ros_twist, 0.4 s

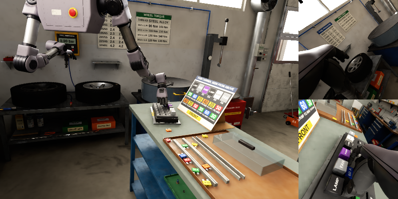R 337 -497 49, 2 -14 -99, -99 -12 0, 19, tips 15 23 108, 23 70 109, 5 44 74, -11 40 66, -27 38 59. L 408 288 310, 47 8 -88, -88 10 -46, 96, tips 15 12 123, 26 -105 124, 5 -106 125, -16 -106 122, -40 -102 103. Base. Camera -1001 -590 508, 94 15 -29, 18 -98 5

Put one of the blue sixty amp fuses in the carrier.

right_twist: {linear: {x: 0.000, y: -0.001, z: -0.004}, angular: {x: 0.00, y: 0.00, z: 0.00}}
right_gripper: {position: 0.012}
right_thumb: {thumb_x: -0.001, thumb_y: 0.014, thumb_z: 0.001}
right_index: {index_x: -0.002, index_y: -0.010, index_z: 0.002}
right_middle: {middle_x: 0.000, middle_y: 0.000, middle_z: 0.000}
right_ring: {ring_x: 0.000, ring_y: 0.000, ring_z: 0.000}
right_little: {little_x: 0.000, little_y: 0.000, little_z: 0.000}
left_twist: {linear: {x: 0.000, y: 0.000, z: 0.000}, angular: {x: 0.00, y: 0.00, z: 0.00}}
left_gripper: {position: 0.096}
left_thumb: {thumb_x: 0.000, thumb_y: 0.000, thumb_z: 0.000}
left_index: {index_x: 0.000, index_y: 0.000, index_z: 0.000}
left_middle: {middle_x: 0.000, middle_y: 0.000, middle_z: 0.000}
left_ring: {ring_x: 0.000, ring_y: 0.000, ring_z: 0.000}
left_little: {little_x: 0.000, little_y: 0.000, little_z: 0.000}
cmd_vel: {linear: {x: 0.000, y: 0.000}, angular: {z: 0.000}}
